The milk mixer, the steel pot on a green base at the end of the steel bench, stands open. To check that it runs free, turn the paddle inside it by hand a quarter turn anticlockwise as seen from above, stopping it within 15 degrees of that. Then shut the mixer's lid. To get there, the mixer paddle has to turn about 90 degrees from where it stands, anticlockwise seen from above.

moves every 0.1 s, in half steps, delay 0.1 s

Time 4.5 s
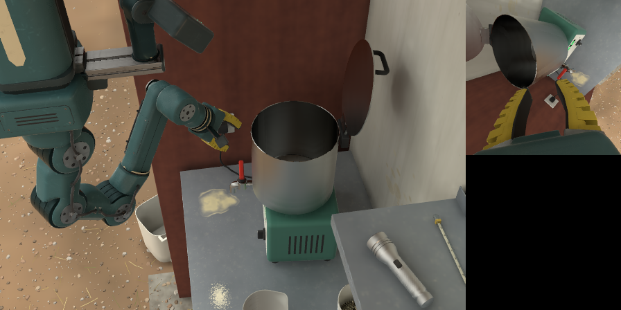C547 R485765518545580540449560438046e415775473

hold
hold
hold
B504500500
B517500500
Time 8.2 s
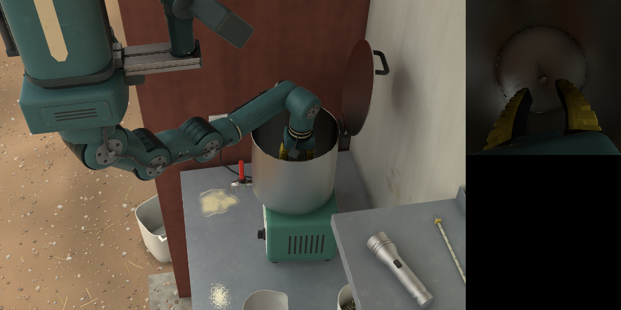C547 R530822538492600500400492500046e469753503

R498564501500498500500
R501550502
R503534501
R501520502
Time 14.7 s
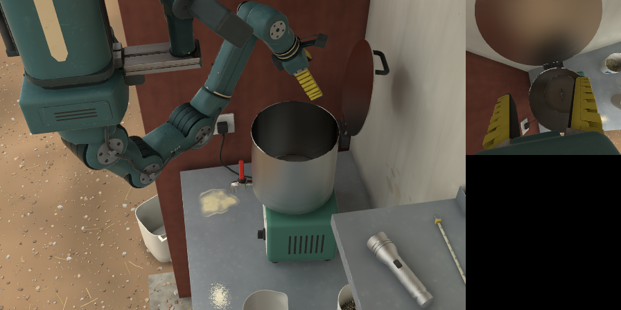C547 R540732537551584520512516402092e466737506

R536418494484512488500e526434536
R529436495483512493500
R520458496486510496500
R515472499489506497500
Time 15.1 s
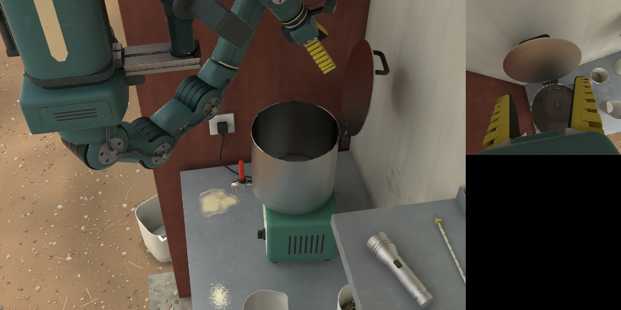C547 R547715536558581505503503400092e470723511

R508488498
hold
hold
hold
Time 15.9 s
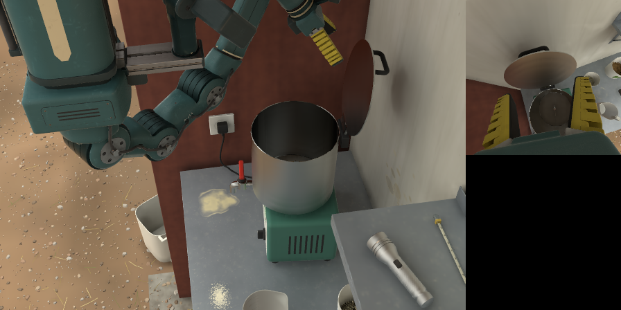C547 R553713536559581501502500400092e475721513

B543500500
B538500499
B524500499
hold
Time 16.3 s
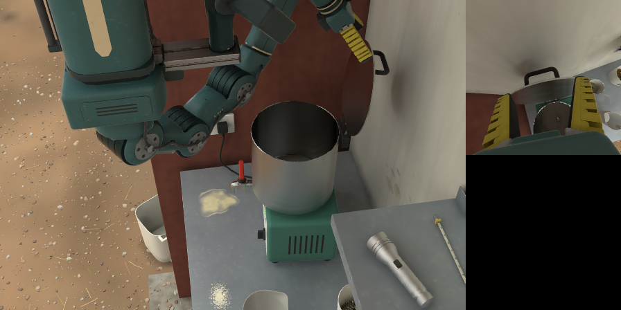C547 R569713538559581501502500400092e491721515

hold
R498500501
hold
hold
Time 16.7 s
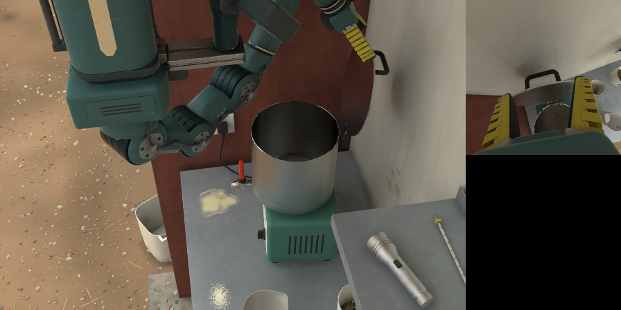C547 R568713538559581501502500400092e490721515

hold
R507502501500500509500
R515504503499500519500
R522504504500500525500
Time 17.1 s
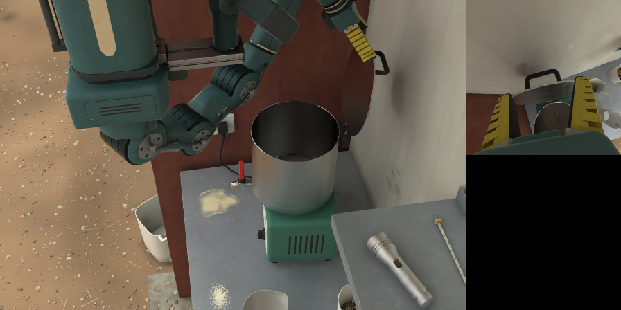C547 R570713539553585501502500400092e492717514

R525508505501498531500
R529514503500498534500
R529524503499498532500
R523540501500500525500
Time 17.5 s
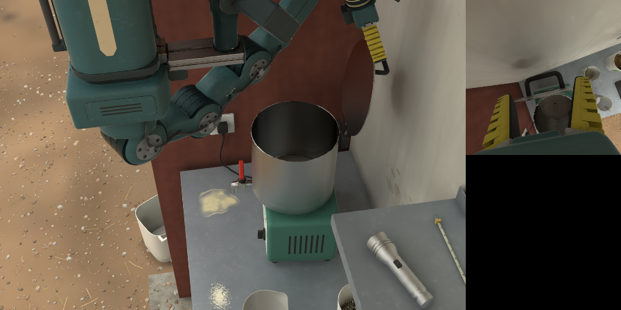C547 R576717540531595500503499400092e498697512

R521552500501500515500
R517552502501500506500
R514540501501500502500
R510530501
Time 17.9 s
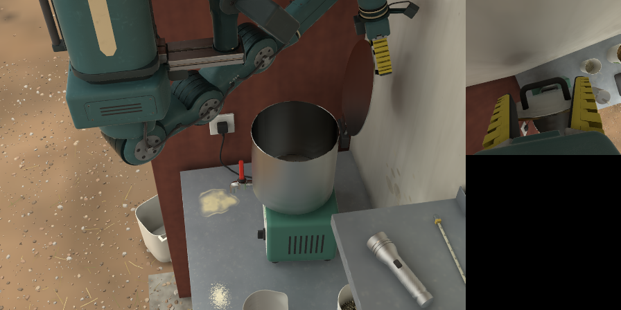C547 R579727540524597500502500400092e501694511

R507520501
R503510501
hold
hold
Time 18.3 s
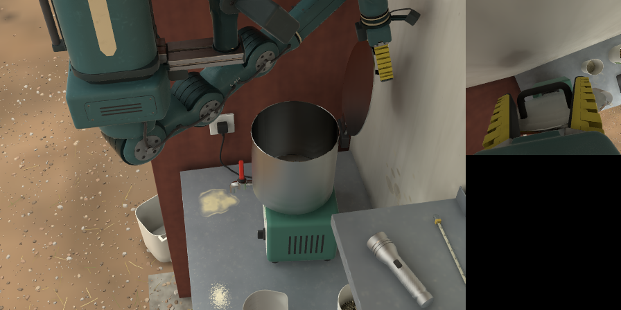C547 R580730540524597500502500400092e501696511

hold
R500500500500500500460
R500500500500500500460
R500500500500500500460
R500500500500500500460
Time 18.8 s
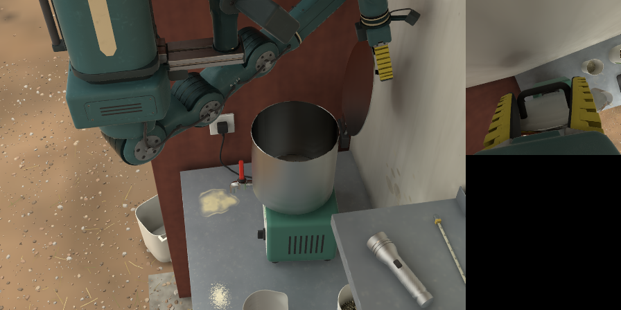C547 R580730540524597501503500400084e501696511

R501500497500500500490
R501500497500500500490
R499498498499500498490
R493498499499500494500
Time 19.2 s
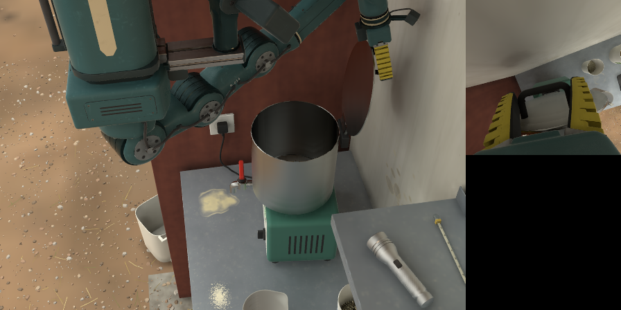C547 R580730540524597501503500400084e501696511

R481496499501500488500
R462494498500500484500
R451494497499500478500
R437496498500502470500
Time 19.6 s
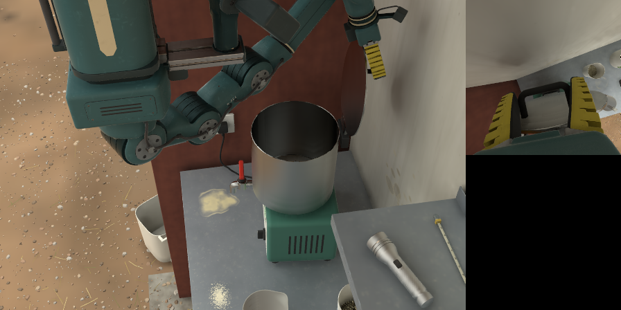C547 R575728540535594501503501400084e498709512

R428500498500502466500e428596498
R421506497499502464500
R419512498499502464500
R417522497499502464500
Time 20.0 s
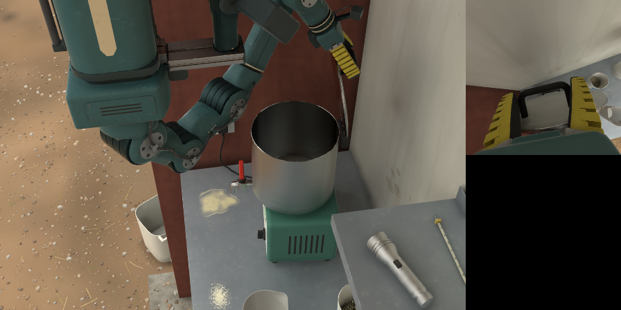C547 R557727539562579502503501400083e479736511

R417530497500502466500
R418538496497502470500
R421546497497502474500
R424556498498502480500
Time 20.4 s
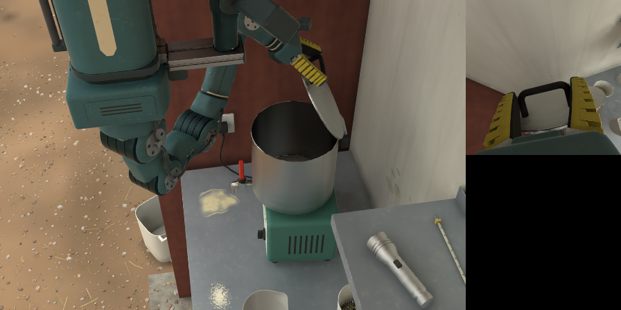C547 R538732539579562503503501400083e462755505

R428564498498502488500
R436572499498500492500
R443576499497500495500
R452578499497502495500
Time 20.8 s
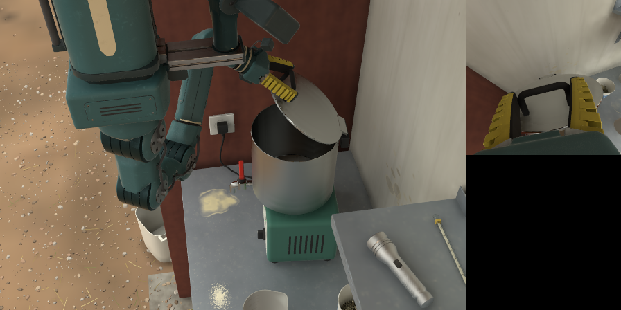C547 R524743539583556503503502400083e452765497

R461578499
R470578498497500499500
R477576499497500499500
R486568499
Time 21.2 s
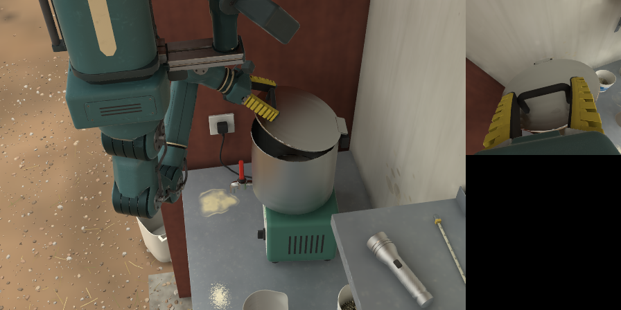C547 R513760538584554503502501400083e443775483

R493560499
R497546499497500499500
R502536499
R504526500
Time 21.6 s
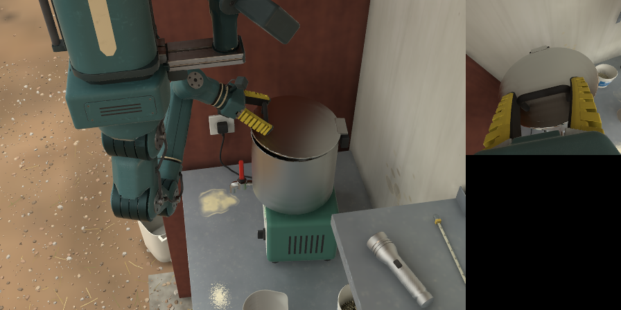C547 R511770538584553503503501400083e442778478

R506518499
R509512500
R509508500
R509508500
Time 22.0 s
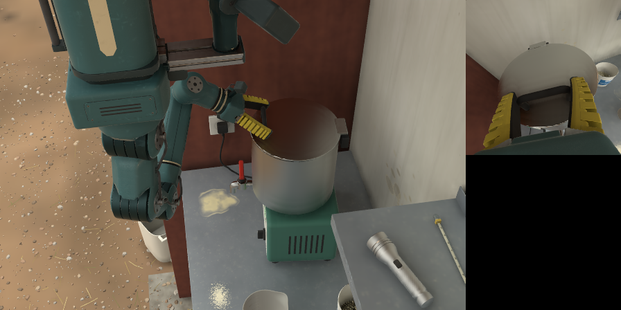C547 R510772538584554503503501400083e441778477

hold
R509506500
R509506500
R509506500
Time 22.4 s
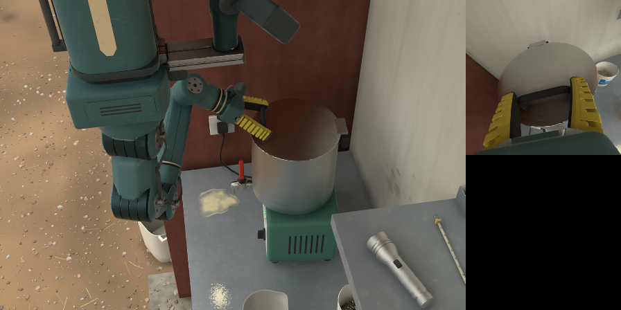C547 R510773538584554503503501400083e441779476

R509506500
R509506500
R509506500
hold
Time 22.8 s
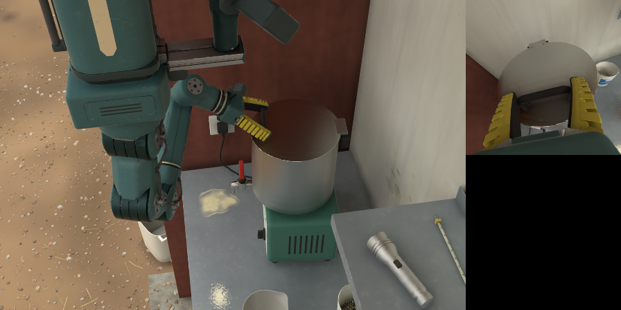C547 R510774538584554503503501400083e441779476

hold
R507506501499500498510
R506506499
R503504501
R496500502
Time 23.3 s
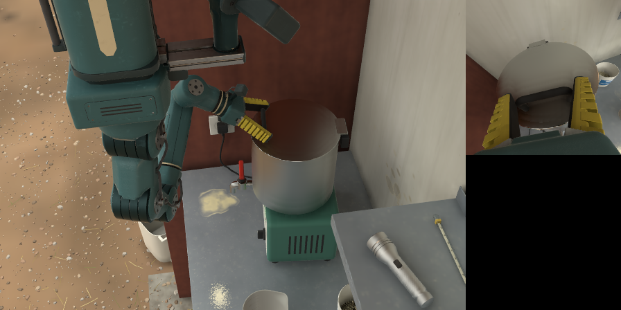C547 R511774538585553502503500400092e441779476

R491498500
R486496499
R477488499
R468476499499502503500
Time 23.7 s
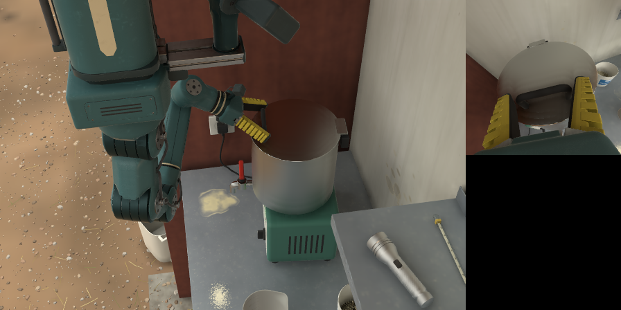C547 R508774538585553502503500400092e441779475

R457464501
R453454501500500504500
R452446499498500505500
R456444499498500505500
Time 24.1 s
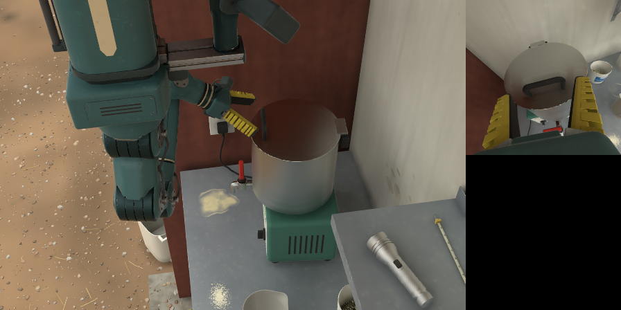C547 R499765538584555502502500400092e440776479

R466454500500500504500
R479466500
R489480501
hold
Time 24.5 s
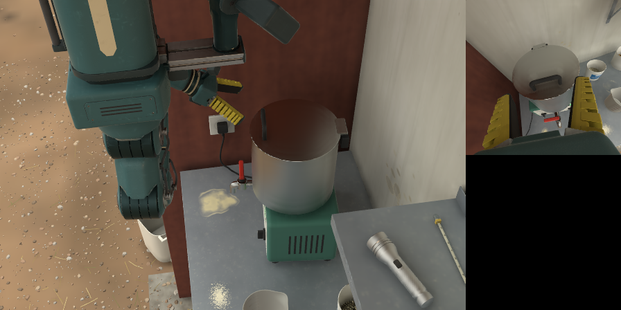C547 R493756538582557502503500400092e439774484

hold
hold
hold
hold
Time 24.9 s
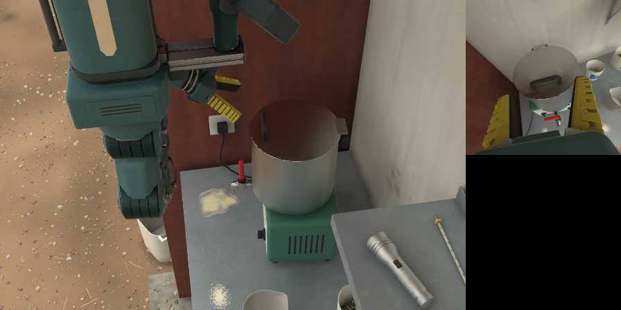C547 R492756538582557502502500400092e439774484

hold
hold
hold
hold
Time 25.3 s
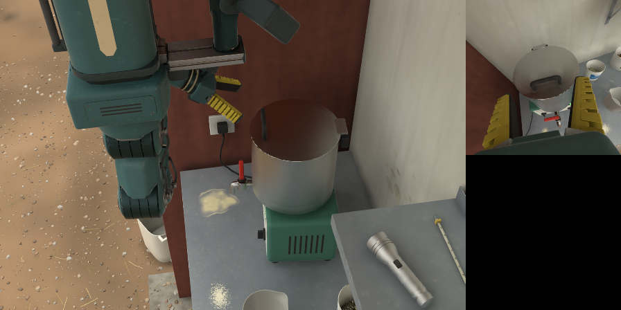C547 R492756538582557502502500400092e439774484

done
